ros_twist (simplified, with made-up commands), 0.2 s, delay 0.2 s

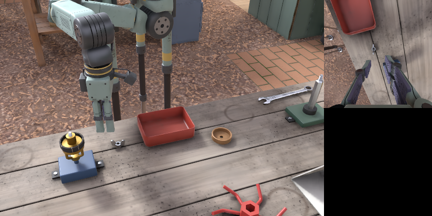R 605 -386 113, 0 0 -100, 86 -50 0, 36. Camera 1230 -616 648, -67 43 -61, 54 84 0

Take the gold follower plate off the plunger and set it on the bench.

twist: {linear: {x: 0.024, y: -0.129, z: 0.094}, angular: {x: -0.03, y: 0.00, z: -0.69}}
gripper: {position: 0.036}
